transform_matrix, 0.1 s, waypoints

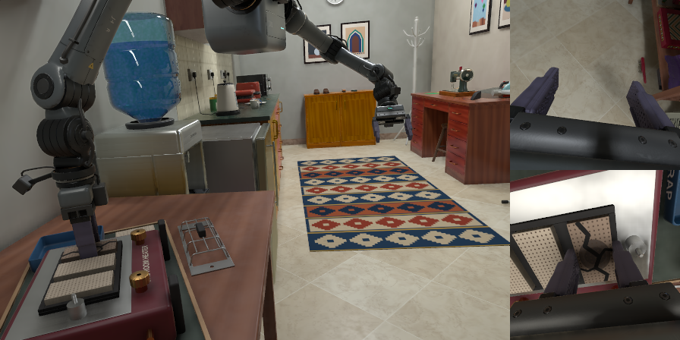R -110 -692 94, 0 0 -100, -61 80 0, 46. L 443 139 140, 14 -73 -67, -99 -17 -3, 94. Base. Camera 403 -1167 378, -33 91 -25, 94 32 -8
right matrix: -0.796 -0.606 0.003 -0.110 -0.606 0.796 0.000 -0.692 -0.002 -0.002 -1.000 0.094; gripper: 0.046
left matrix: 0.091 -0.986 0.141 0.443 -0.667 -0.165 -0.726 0.139 0.739 -0.028 -0.673 0.140; gripper: 0.094
base: 0.000 0.000 0.000

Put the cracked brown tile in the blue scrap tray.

right matrix: -0.792 -0.611 0.004 -0.110 -0.611 0.792 -0.002 -0.692 -0.002 -0.004 -1.000 0.109; gripper: 0.041
base: 0.000 0.000 0.001
